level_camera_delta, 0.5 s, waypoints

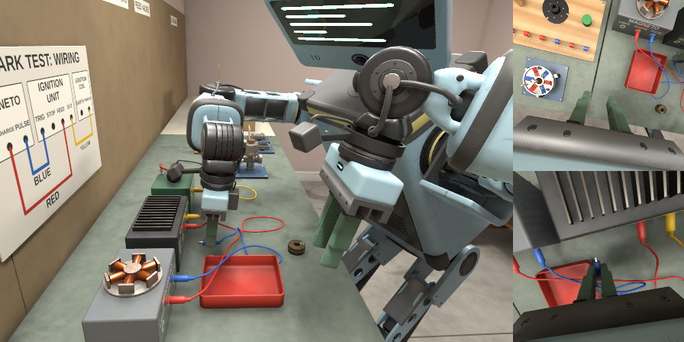R -80 376 594, -10 99 0, -7 0 100, 10. L 97 235 358, -25 97 -2, -8 0 100, 32. Base. Camera 436, 1 35 94, 100 -4 0

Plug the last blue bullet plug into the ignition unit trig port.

R494505499500500501490 L584453442499500504500
